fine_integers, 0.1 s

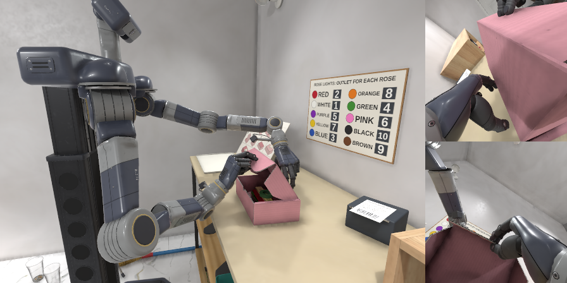R 496 -72 181, 97 23 6, -6 -1 100, 1, tips 15 41 124, 24 56 126, 8 57 127, -10 43 56, -22 42 51. L 638 -24 78, 9 -3 -100, 3 100 -3, 78, tips 15 0 124, 24 -93 125, 7 -94 125, -10 -40 66, -22 -39 60. Base. Camera 275 -779 414, 11 97 -21, 99 -11 -2
49550,-7174,18131,10527,13261,14076,92,1498,4059,12402,2412,5573,12585,839,5728,12685,-1019,4343,5574,-2181,4157,5084,63778,-2426,7769,509,30527,-462,7800,1452,-13,12400,2370,-9275,12530,668,-9351,12532,-1018,-4019,6616,-2157,-3879,5975,0,0,0

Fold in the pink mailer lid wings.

50279,-7144,17171,10962,13630,13751,364,1498,3859,12402,2412,5773,12585,839,5928,12685,-1029,4310,5566,-2123,4114,5120,63506,-2531,7653,756,30571,-480,7888,1460,-24,12403,2870,-9575,12530,670,-9370,12533,-1032,-4018,6534,-2130,-3880,5984,-9,21,-2
